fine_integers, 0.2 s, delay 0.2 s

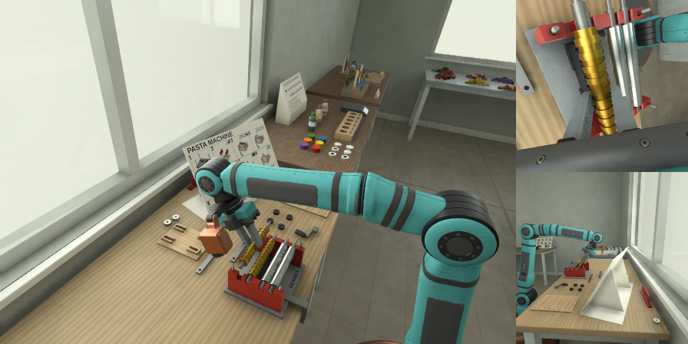R 598 14 125, -55 -1 -84, -84 0 55, 24. Base. Camera 358 576 740, 34 -78 -53, -90 -43 6
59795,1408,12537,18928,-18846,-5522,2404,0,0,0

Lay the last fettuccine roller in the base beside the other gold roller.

59807,1834,10676,18635,-18541,-5967,4,-2,-2,1
